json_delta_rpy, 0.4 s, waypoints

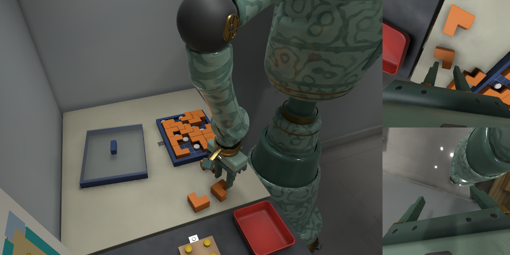R 130 -282 784, -26 4 -96, 3 100 3, 110. L 47 440 797, 0 -1 -100, 97 -25 1, 36. Base. Camera -202 898 1410, 48 -60 -64, -78 -63 0

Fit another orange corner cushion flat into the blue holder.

{"right": {"position": {"x": 0.1, "y": 0.0, "z": 0.0}}, "left": {"position": {"x": 3.3, "y": 0.8, "z": -17.9}, "rotation": {"roll": 0.1, "pitch": 0.0, "yaw": -0.3}}, "base": {"forward": -0.1, "left": 0.0, "turn_left": 0.0}}
